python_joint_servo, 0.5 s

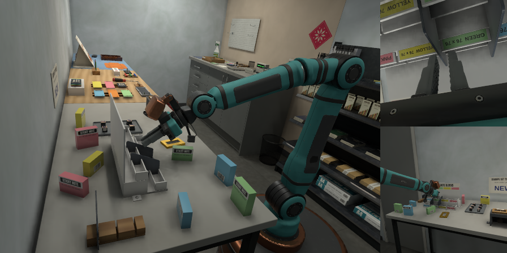R joints 4 -11 121 7 16 -8, 707 -40 92, 81 -3 -59, 3 100 0, 16. Base. Camera 832 675 453, -34 -86 -38, -94 32 11
arm.servo_j([0.073, -0.185, 2.111, 0.124, 0.272, -0.147])
arm.gripper.move(0.016)
base.move(0.000, 0.000, 0.000)

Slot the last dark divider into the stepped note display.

arm.servo_j([-0.094, -0.173, 2.063, -0.726, 0.420, 0.878])
arm.gripper.move(0.022)
